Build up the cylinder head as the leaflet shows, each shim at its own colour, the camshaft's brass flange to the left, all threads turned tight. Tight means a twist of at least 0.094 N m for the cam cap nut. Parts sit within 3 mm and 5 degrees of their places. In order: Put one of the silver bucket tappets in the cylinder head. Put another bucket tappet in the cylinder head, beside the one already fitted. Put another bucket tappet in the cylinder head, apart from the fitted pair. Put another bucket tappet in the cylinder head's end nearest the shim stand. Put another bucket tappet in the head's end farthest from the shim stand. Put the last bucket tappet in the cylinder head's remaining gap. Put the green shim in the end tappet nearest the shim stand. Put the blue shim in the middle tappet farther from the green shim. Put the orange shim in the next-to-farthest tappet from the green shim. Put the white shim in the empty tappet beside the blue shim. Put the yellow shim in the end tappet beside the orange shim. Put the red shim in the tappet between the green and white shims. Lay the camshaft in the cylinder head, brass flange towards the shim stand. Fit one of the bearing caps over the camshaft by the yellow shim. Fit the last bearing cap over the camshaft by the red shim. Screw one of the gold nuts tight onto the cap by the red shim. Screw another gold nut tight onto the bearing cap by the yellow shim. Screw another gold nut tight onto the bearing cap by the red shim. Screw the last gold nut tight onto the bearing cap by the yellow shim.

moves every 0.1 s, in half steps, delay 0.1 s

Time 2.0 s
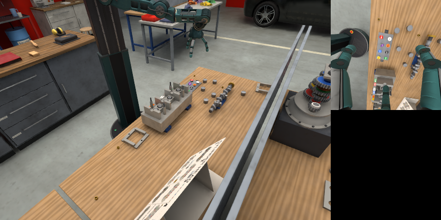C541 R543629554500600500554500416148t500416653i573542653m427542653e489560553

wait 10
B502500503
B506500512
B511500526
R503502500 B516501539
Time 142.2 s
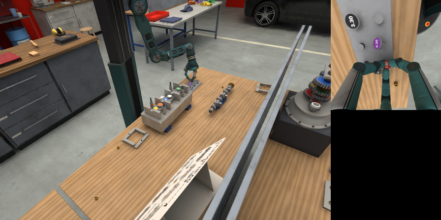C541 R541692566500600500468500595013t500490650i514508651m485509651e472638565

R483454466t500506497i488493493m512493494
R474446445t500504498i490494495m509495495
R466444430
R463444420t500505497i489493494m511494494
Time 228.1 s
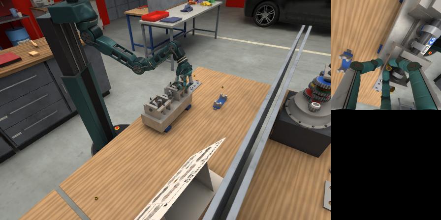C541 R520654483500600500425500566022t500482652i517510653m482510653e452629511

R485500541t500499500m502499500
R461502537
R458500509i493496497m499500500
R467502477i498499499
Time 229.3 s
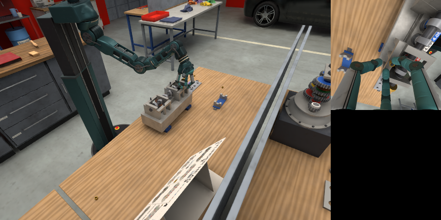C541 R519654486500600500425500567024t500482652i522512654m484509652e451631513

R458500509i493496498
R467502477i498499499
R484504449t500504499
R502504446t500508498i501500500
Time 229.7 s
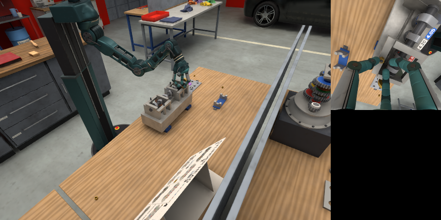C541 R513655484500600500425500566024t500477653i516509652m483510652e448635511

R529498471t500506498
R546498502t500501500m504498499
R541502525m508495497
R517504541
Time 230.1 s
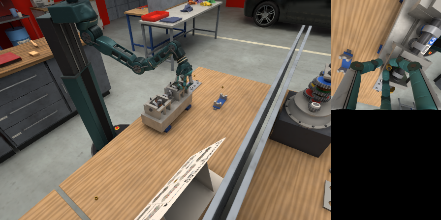C541 R520654483500600500425500566023t500482652i517510652m482510653e452629511

R483500539
R461502537i494497499m500500501
R460500509i493496498m499500501
R467502477i498499500
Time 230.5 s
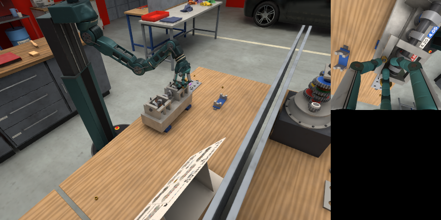C541 R515654489501600500425501566024t500477654i517510653m484509653e449635514

R484504453t500504498
R502504452t500508497
R521498481
R528498509t500501500
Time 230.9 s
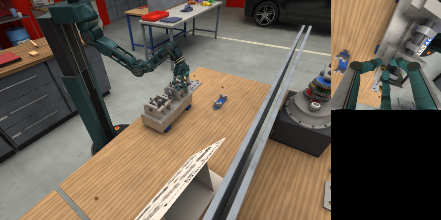C541 R515654482500600501425500566024t500482652i516509653m479512654e449633510

R517500517m506497498
R502502514m504498498
R494500506t500499500m501499499
hold
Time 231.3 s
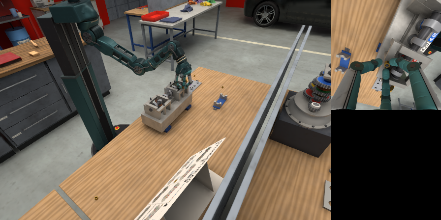C541 R516655484500600500425500566021t500481652i516509653m484509652e450632512

hold
hold
hold
hold
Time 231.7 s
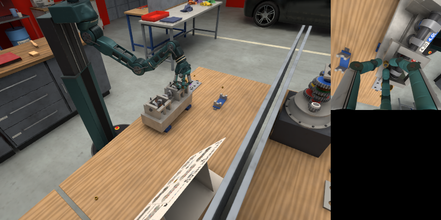C541 R516655484500600500425500566021t500481652i516509653m484509652e450632512

hold
R500500500
hold
hold
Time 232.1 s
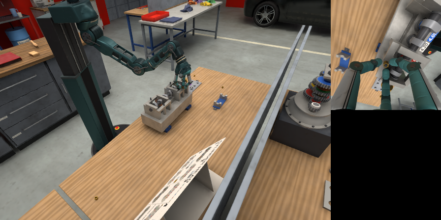C541 R516655484500600500425500566021t500481652i516509653m484509652e450632512

hold
hold
R506500492
R514500491
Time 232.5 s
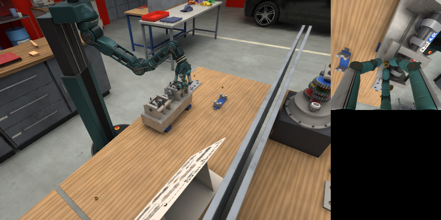C541 R517655484500600500425500566021t500481652i516509653m484509652e450632512

R520500507
R517500527
R493500534
R469502531i494497497
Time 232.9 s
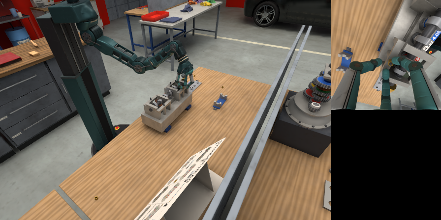C541 R518655487500600500425500567025t500481652i521512655m484509652e451631513

R460502503i493496497
R465502473i498499499
R484502451t500503499
R502502448t500507498
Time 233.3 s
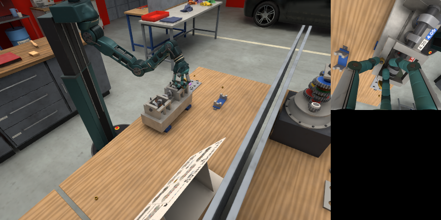C541 R513655484500600500425500566023t500478653i516509652m484509652e448635511

R529496473t500504499
R546498500t500501500i501501501
R541502525m508495497
R519504541
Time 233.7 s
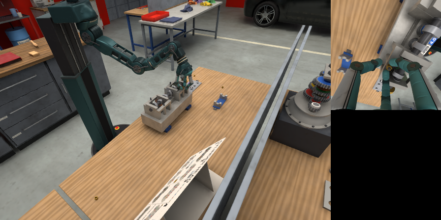C541 R520655483499600499425500567024t500481652i520511654m483510652e452629511

R485500541m501499500
R461500537i494497498
R458500511i493496497
R467502477i498499499
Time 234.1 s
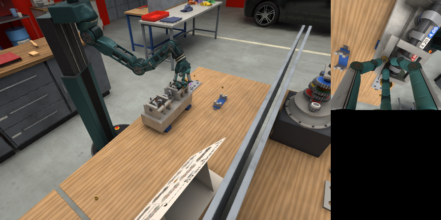C541 R515654489501600500425501566024t500478654i517510653m484509652e449635514

R484506451
R502506446t500507498
R529500471
R544498500t500501500
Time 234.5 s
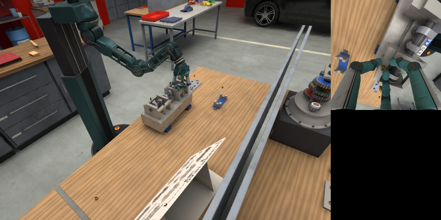C541 R515655481500600501425499566026t500482652i516509652m477513655e450632510

R537502523t500499500m508495497
R515502537
R485500529m501499500
R469502521
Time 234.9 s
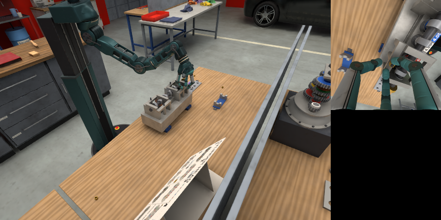C541 R517655485500600500425500566023t500481652i519511653m484509652e451631512

R480500503i495497498
R496502490500498500500i498499499
R504502488500486500500
R500500490500478500500
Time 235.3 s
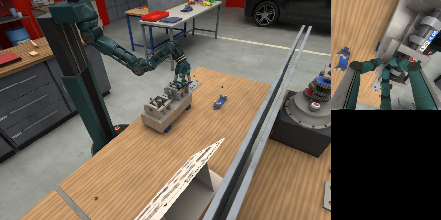C541 R517655485500600500422500563021t500480653i516509652m484509653e449633512

R498498496500484500500
hold
R500498502500498500500
hold
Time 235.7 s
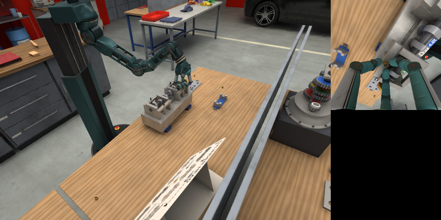C541 R516655484500600500418500557021t500481653i516509652m484509653e449633511

hold
R500500500
hold
hold
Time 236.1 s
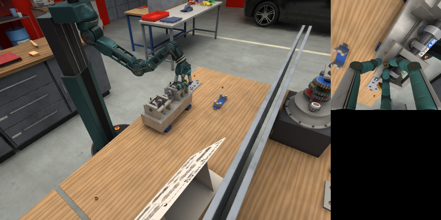C541 R516655484500600500418500557021t500481653i516509652m484509653e449633511

R500500502
hold
hold
R498502500500514500500t500503500i498499501m503498500
R500502502500526500500t500505500i497498501m505497500
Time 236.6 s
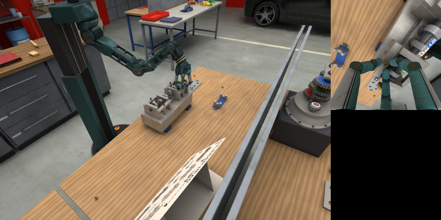C541 R516655484500600500418500558021t500481653i516509652m484509653e449633511

R500502502500520500500t500505500i496498500m505497500
R500502500t500505500i495497500m505497500
Rt500501500i495497500m505497500
Ri499500500m505497500
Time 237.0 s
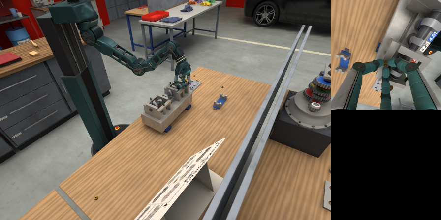C541 R516655484500600500426500567011t500486653i512507653m489506653e449633512

Rt500507497i493496496m508496496
R500504500500502500500t500517491i481489487m519489486
R500502500500518500500t500525485i471483477m528484476
R500500500500532500500t500526484i470482475m529483474
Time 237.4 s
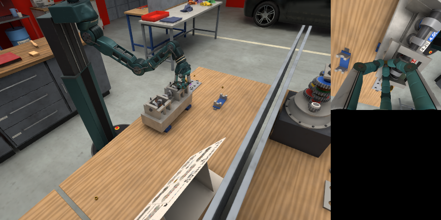C541 R516655485501600500427500569007t500487652i511506652m491505652e450633512

R500500500500540502500m529483476
R498500500500542500500i471483476
R498500500500538500500t500524485
R498500500500536500500
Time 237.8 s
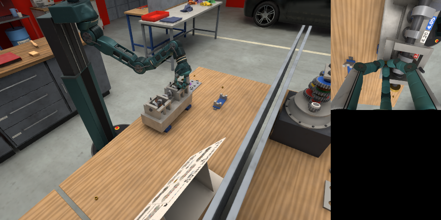C541 R516655485500600500453500588007t500487652i511506652m492505652e452630514

R498500500500536500500
R498500500500536502500
R498500500500536502500
R498500500500536500500
